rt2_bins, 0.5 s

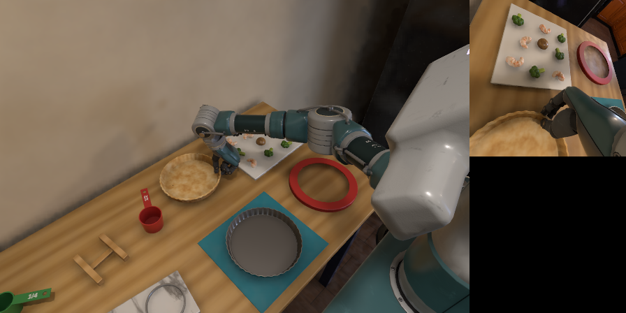R 626 -213 850, 18 30 -94, -47 -81 -35, 0, tips 15 38 124, 24 52 126, 6 53 124, -9 40 61, -21 39 55. Base. Camera 102 207 1603, 51 -47 -72, -68 -73 0

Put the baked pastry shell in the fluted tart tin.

0 95 126 175 158 112 156 255 128 128 128 128 128 128 128 128 128 127 129 125 128 129 126 128 128 128
